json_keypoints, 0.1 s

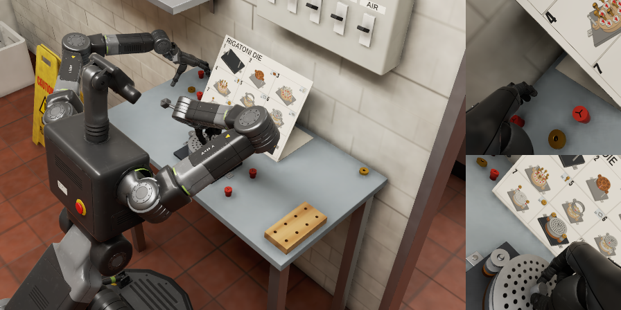R 432 0 91, 2 -1 -100, 98 20 2, 4, tips 16 32 124, 16 58 125, 7 45 62, -10 43 56, -22 42 51. L 646 345 56, 0 0 -100, -96 27 0, 96, tips 15 30 112, 22 -122 113, 4 -124 114, -12 -124 110, -29 -118 91. Base. Camera -430 -1054 1245, 51 54 -67, 73 -68 0
{"right": {"points": [429.6, 1.4, 210.7, 420.0, -2.1, 90.5, 443.7, 2.7, 90.9], "thumb": [15.8, 32.3, 124.0], "index": [15.8, 57.8, 125.3], "middle": [6.7, 45.3, 62.5], "ring": [-10.0, 42.6, 55.9], "little": [-21.9, 42.0, 51.2]}, "left": {"points": [645.9, 346.0, 175.6, 590.0, 360.9, 55.5, 701.8, 330.1, 55.7], "thumb": [15.5, 30.0, 112.4], "index": [21.5, -122.4, 112.9], "middle": [3.8, -123.5, 114.0], "ring": [-12.3, -124.2, 110.4], "little": [-28.6, -118.5, 91.0]}, "base": [0.0, 0.0, 0.000]}

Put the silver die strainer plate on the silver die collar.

{"right": {"points": [429.2, 0.8, 205.7, 421.7, -2.4, 85.5, 441.3, 1.6, 85.9], "thumb": [20.1, 67.0, 107.6], "index": [22.8, 22.8, 104.4], "middle": [6.7, 45.3, 62.4], "ring": [-10.3, 42.0, 56.0], "little": [-21.5, 42.0, 51.3]}, "left": {"points": [645.8, 346.0, 175.8, 589.9, 360.8, 55.7, 701.7, 330.0, 55.9], "thumb": [16.3, 30.3, 112.4], "index": [21.5, -122.5, 112.6], "middle": [3.8, -123.8, 113.8], "ring": [-12.4, -123.6, 110.7], "little": [-28.3, -119.8, 90.2]}, "base": [-0.1, 0.0, 0.000]}
